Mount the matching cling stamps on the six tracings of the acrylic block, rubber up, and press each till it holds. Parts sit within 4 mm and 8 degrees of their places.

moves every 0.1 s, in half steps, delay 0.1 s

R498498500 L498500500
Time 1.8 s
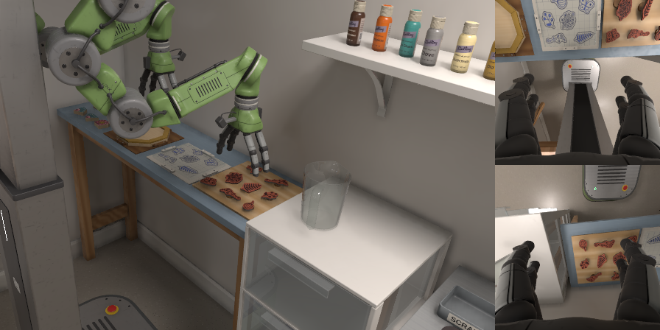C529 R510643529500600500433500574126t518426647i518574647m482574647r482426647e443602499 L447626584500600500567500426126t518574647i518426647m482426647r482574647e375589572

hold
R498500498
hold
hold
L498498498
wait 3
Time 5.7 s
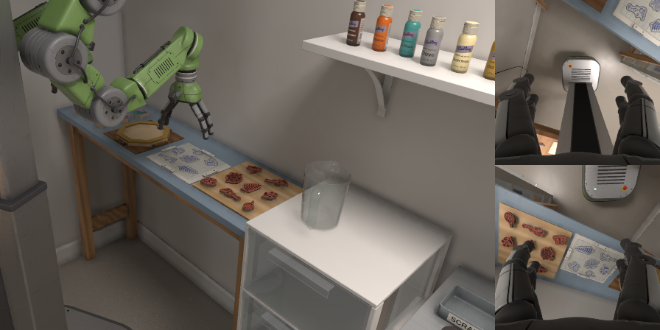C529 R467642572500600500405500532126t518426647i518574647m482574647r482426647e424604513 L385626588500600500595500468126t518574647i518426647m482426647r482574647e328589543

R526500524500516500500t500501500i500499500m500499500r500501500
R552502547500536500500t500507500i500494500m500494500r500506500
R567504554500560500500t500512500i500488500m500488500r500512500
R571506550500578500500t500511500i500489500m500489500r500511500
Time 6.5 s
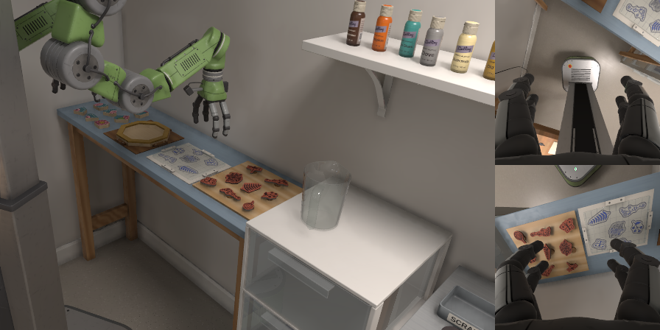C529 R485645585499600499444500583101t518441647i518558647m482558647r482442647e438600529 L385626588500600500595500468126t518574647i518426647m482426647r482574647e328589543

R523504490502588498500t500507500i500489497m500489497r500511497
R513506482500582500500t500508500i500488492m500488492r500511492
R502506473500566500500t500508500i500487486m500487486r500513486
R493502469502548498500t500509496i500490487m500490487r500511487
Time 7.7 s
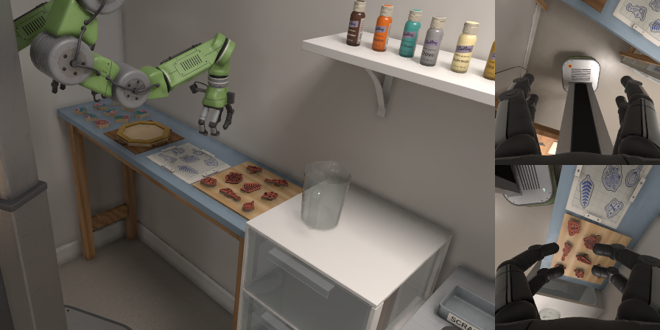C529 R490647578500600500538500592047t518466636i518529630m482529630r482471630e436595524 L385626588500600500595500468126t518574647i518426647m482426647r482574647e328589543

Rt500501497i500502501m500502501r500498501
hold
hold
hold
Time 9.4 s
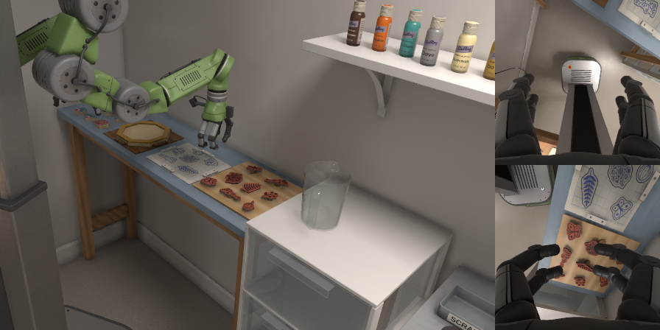C529 R489657577500600500538500592046t518469631i518530631m482530631r482470631e435606524 L385637588500600500595500468126t518574647i518426647m482426647r482574647e328600542

R500534498e500536500 L498536498e500536500
R500534498e500536500 L500534498e500536500
R498534498e500536500 L500534498e500536500
R498534500e500536500 L498534498e500536500
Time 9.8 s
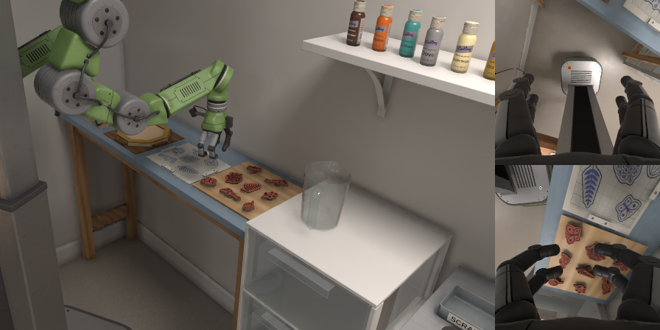C529 R489666577500600500538500592046t518469631i518530631m482530631r482470631e435614524 L385646588500600500595500468126t518574647i518426647m482426647r482574647e328608542

R498534498e500536500 L498534498e500536500
R500532498e500536500 L498534498e500534500
R500532498e500534500 L500534498e500534500
R498528498e500532500 L498528498e500530500
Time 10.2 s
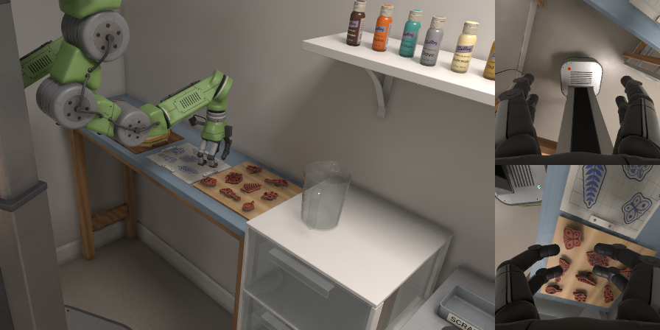C529 R489674577500600500538500592046t518469631i518530631m482530631r482470631e435622524 L385653588500600500595500468126t518574647i518426647m482426647r482574647e328616542

R498516498e500524502 L498514498e502520502
Re502512502 Le502508502
hold
hold
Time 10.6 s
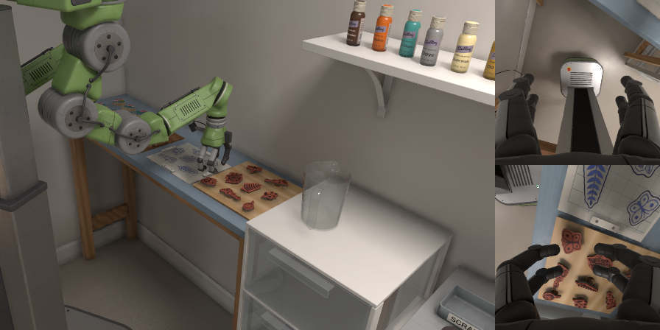C529 R489678578500600500538500593046t518469631i518530631m482530631r482470631e435627524 L385657588500600500595500468126t518574647i518426647m482426647r482574647e328620543

R495510495
R491522491
R488530490500502498500
R489532492
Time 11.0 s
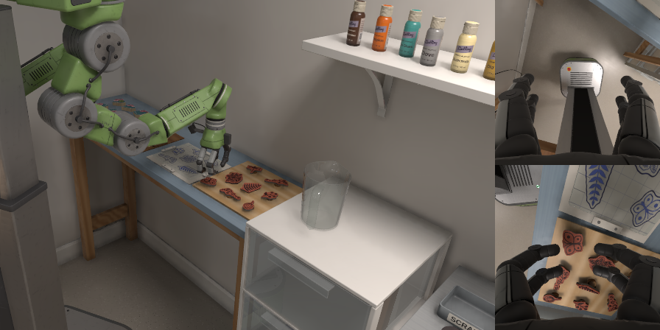C529 R489680577500600500538500592046t518469631i518530631m482530631r482470631e434628523 L385657588500600500595500468126t518574647i518426647m482426647r482574647e328620543

R491534493
R495532495
R497526496
R500520498
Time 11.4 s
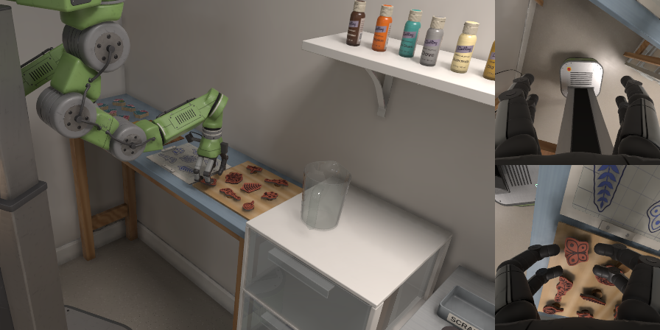C529 R487687576500600500539500592046t518469631i518530631m482530631r482470631e433630521 L385657588500600500595500468126t518574647i518426647m482426647r482574647e328620543

R500514500
R498508500
hold
hold
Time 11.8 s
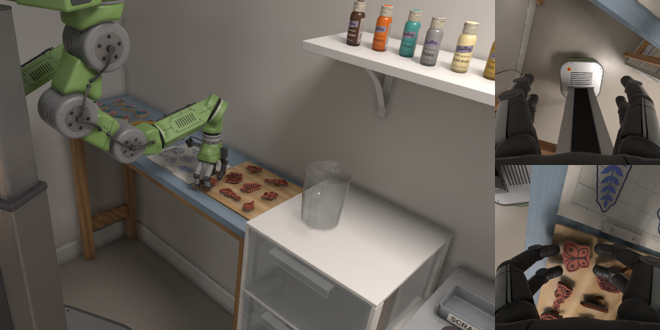C529 R487691576500600500539500592046t518469631i518530631m482530631r482470631e433632521 L385657588500600500595500468126t518574647i518426647m482426647r482574647e328620543

hold
R500498498t500506500i500495500m500495500r500505500
hold
Rt500505500i500495500m500495500r500505500
Rt500503500i500495500m500495500r500505500
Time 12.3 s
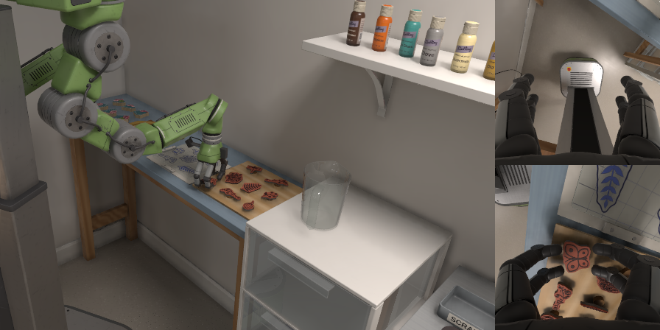C529 R487691576500600500539500592038t518473631i518527631m482527631r482473631e432632521 L385657588500600500595500468126t518574647i518426647m482426647r482574647e328620543

Ri500495500m500495500r500505500
Rt500497500i500500499m500495500r500505500
Rt500499499i500497499m500498499r500502499
Rt500503498i500494497m500495497r500506497
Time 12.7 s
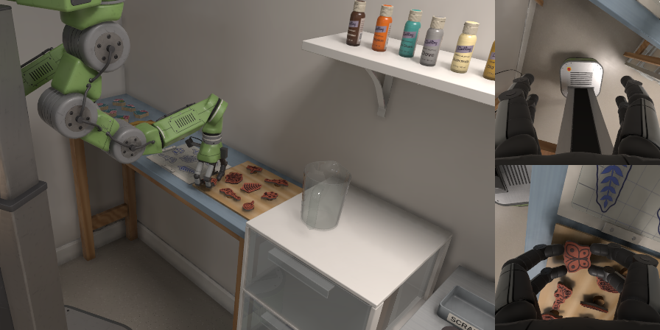C529 R487691576500600500539500592035t518474631i518525631m482523631r482476631e432632521 L385657588500600500595500468126t518574647i518426647m482426647r482574647e328620543

Rt500505498i500491497m500492496r500509496
Ri500493498m500494498r500507497
R498496498t500503499m500494498
R498490498r500507497
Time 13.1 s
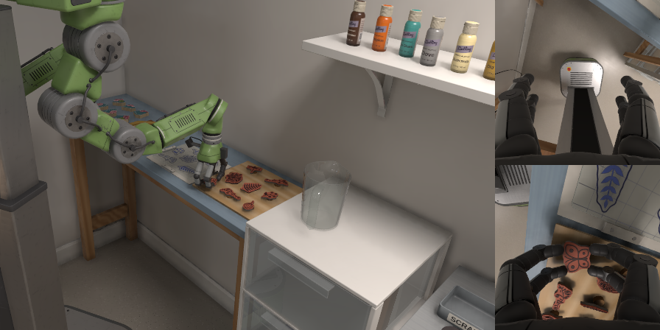C529 R487691576500600500539500592033t518475630i518524630m482522630r482477631e432632521 L385657588500600500595500468126t518574647i518426647m482426647r482574647e328620543

R498482498i500493497m500494497
R500476498
R500476498m500493497r500508497
R498480498t500504498
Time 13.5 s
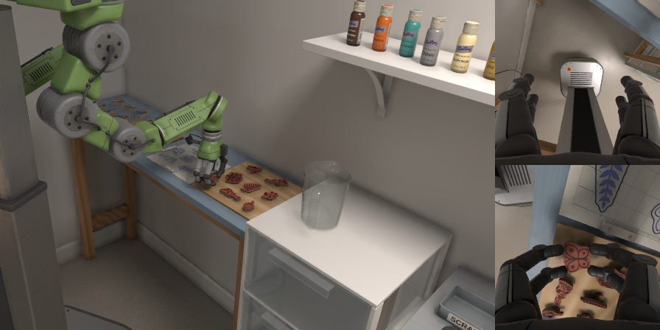C529 R487687575501600500539500592033t518475630i518523630m482522630r482477631e432631521 L385657588500600500595500468126t518574647i518426647m482426647r482574647e328620543

R498486500i500492497
hold
hold
Rr500509496
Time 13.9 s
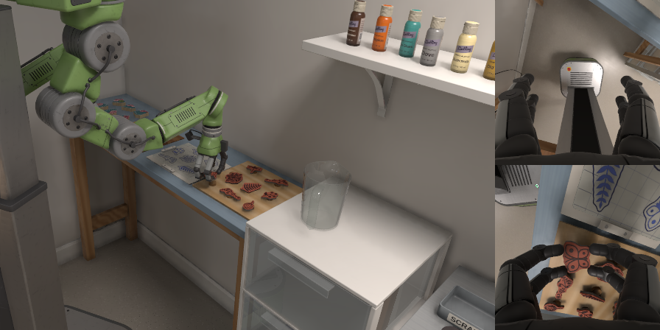C529 R487685576500600500539500592033t518475630i518523630m482522630r482477631e433629521 L385657588500600500595500468126t518574647i518426647m482426647r482574647e328620543

Ri500492496m500492497
R499494504500490500500i500491496
R500488516500472500500
R503484530500446500500t500505498
R501484546500418500500m500491496r500510496 L500500500
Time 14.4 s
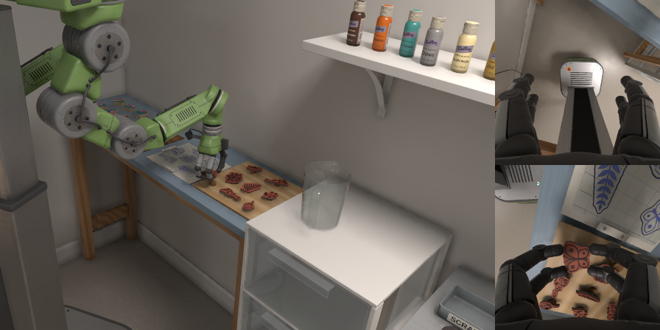C529 R487684577500600500530500595033t518475630i518523630m482522630r482477631e434629523 L385657588500600500595500468126t518574647i518426647m482426647r482574647e328620543

R498488555500400500500
R499492557500394500500
R498496555500396500500
R496498553502394500500
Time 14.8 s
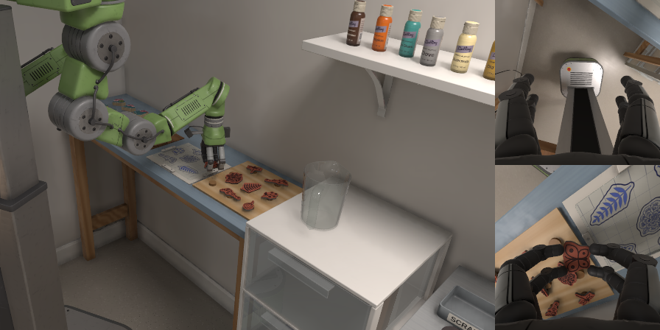C529 R488681588500600500463501593033t518475630i518523630m482522630r482477631e438630530 L385657588500600500595500468126t518574647i518426647m482426647r482574647e328620543

R494500554502394500500e516514536
R494504552500394498500
R494508550500396498500
R494508550500400498500
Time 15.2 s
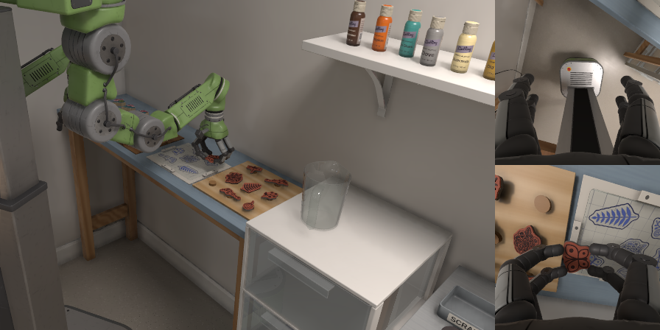C529 R487682600501600500409501540033t518475630i518523630m482522630r482477631e442632538 L385657588500600500595500468126t518574647i518426647m482426647r482574647e328621543

R494512541500412498500
R494512529500432500500
R495512517500454500500
R495508507502476500500
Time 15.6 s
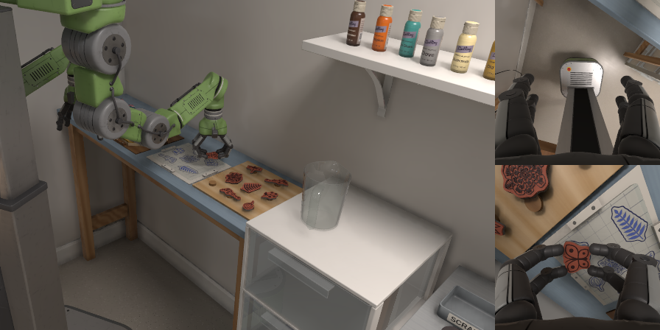C529 R486685609501600499402501478033t518475630i518523630m482522630r482477631e444633545 L385657588500600500595500468126t518574647i518426647m482426647r482574647e328620543

R496506501502490500500
hold
hold
hold
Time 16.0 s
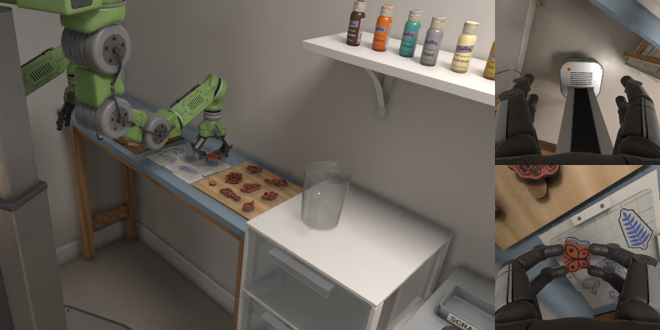C529 R485686610501600500406501467033t518475630i518523630m482522630r482477631e444633545 L385657588500600500595500468126t518574647i518426647m482426647r482574647e328620543

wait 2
R498508500
R496516501
R496518501
R498514500
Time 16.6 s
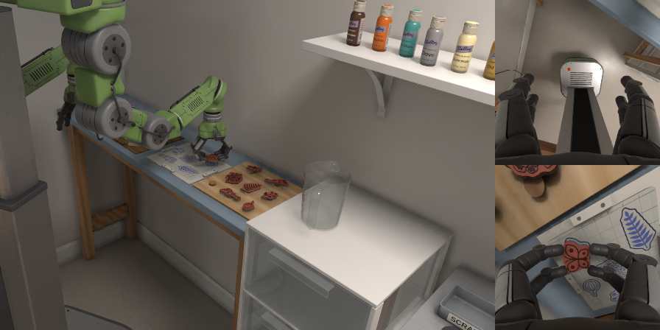C529 R485688610501600500406501467033t518475630i518523630m482522630r482477631e444634545 L385657588500600500595500468126t518574647i518426647m482426647r482574647e328620543

R498512500
R498508500
hold
hold
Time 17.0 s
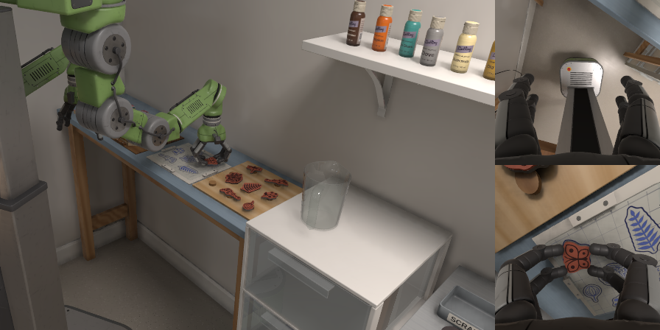C529 R485691611501600500406501467033t518475630i518523630m482522630r482477630e444635545 L385657588500600500595500468126t518574647i518426647m482426647r482574647e328620543

hold
R500498498t500503499i500495498m500496499r500505499
R500496498t500500501i500499500m500499500r500501500
R500490498t500499500i500501500m500501500r500499500
R500486498t500498500i500502500m500502500r500498500
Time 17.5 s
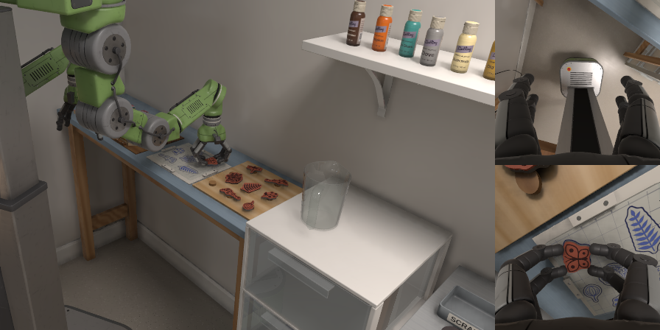C529 R485691611501600500406501467034t518474631i518524631m482523631r482476631e444635545 L385657588500600500595500468126t518574647i518426647m482426647r482574647e328620543

R500486498t500497500i500502500m500503500r500498500
R498488500498500502500t500497500i500502500r500498500
R498492500t500499500i500502500m500503500
hold
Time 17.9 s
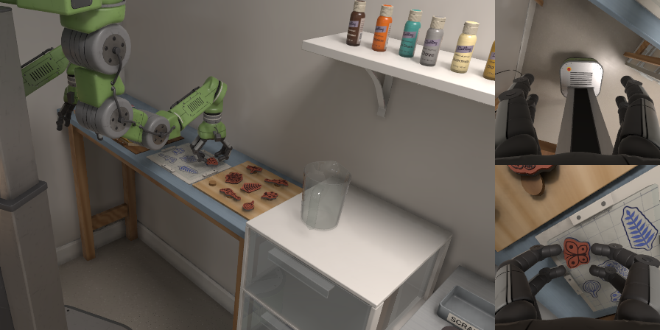C529 R485688611500600500406500467039t518471631i518526631m482526631r482474631e444634545 L385657588500600500595500468126t518574647i518426647m482426647r482574647e328620543

Rt500501500
hold
Rt500505500i500497500m500497500r500503499
R499500496t500506500i500495500m500495500r500506499
R501500496i500495500m500495500
R502500498t500503500i500495500m500495500r500505500
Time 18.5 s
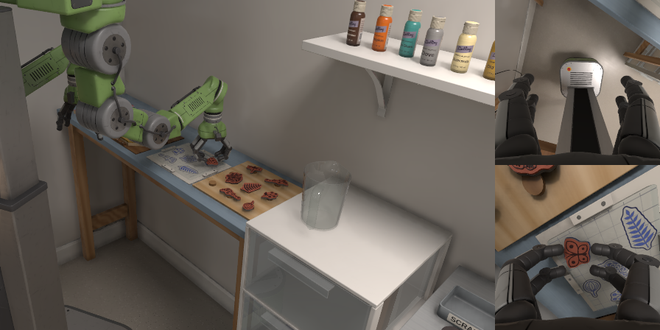C529 R485688611500600499406500467033t518476630i518525631m482525631r482475631e444633546 L385657588500600500595500468126t518574647i518426647m482426647r482574647e328620543

R500500498i500496500m500496500
R500502498t500502500
Rt500498500
R500500498t500501499i500495498m500495498r500505498
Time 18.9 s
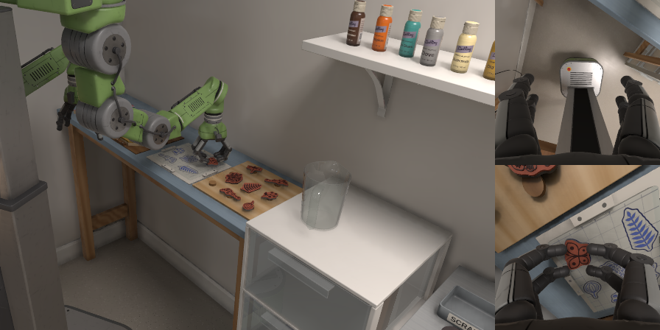C529 R485689610500600499406500467025t518479631i518520631m482520631r482480630e444634546 L385657588500600500595500468126t518574647i518426647m482426647r482574647e328620543

R498502498t500502500i500499500m500499500r500501500
R498504498i500498499m500498499r500502499
R498506498i500502501m500502501r500498501
hold
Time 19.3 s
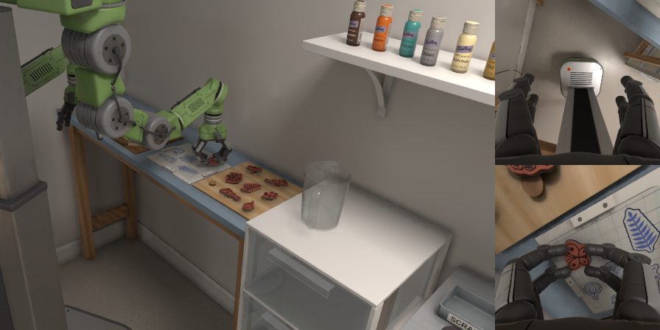C529 R485690610500600499406500467021t518480630i518517630m482517630r482482630e444634545 L385657588500600500595500468126t518574647i518426647m482426647r482574647e328620543

R498506498m500502501
Ri500502501m500502501
R498506498500500502500i500502501m500502501r500498501
R498502498m500503501
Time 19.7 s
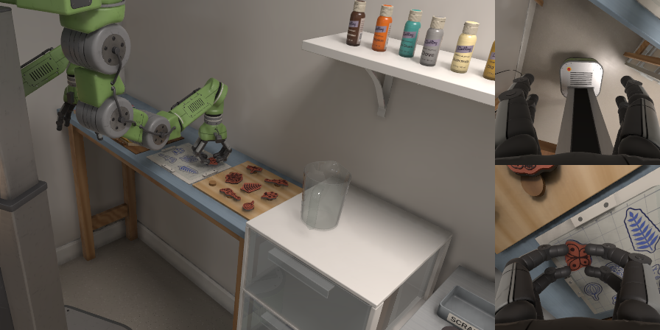C529 R485690610500600500406500467021t518481630i518518630m482518630r482482630e445634546 L385657588500600500595500468126t518574647i518426647m482426647r482574647e328620543

R498500498t500499501i500503501
R498494498
R498492498m500502501r500498501
R498492498i500500501m500500501r500499501
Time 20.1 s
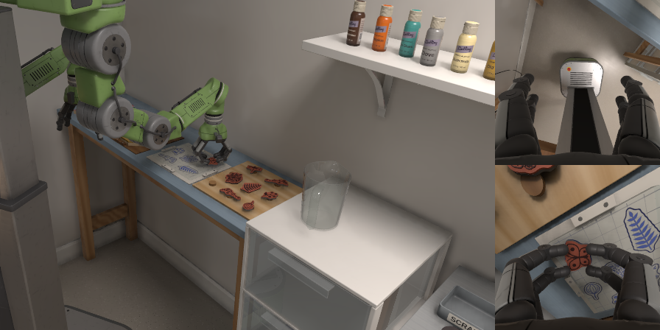C529 R485690610500600500406499467023t518481631i518520631m482520630r482481630e445634546 L385657588500600500595500468126t518574647i518426647m482426647r482574647e328620543

Ri500499500m500499500r500501500
Rr500501500
hold
R501496496t500498500i500502500m500502500r500497500
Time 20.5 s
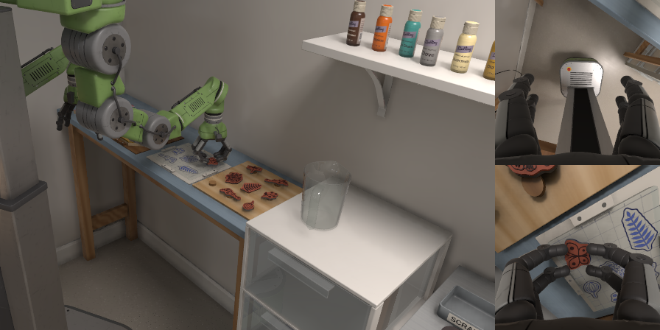C529 R485689610500600500406499467024t518480631i518520631m482520631r482481631e445633546 L385657588500600500595500468126t518574647i518426647m482426647r482574647e328620543

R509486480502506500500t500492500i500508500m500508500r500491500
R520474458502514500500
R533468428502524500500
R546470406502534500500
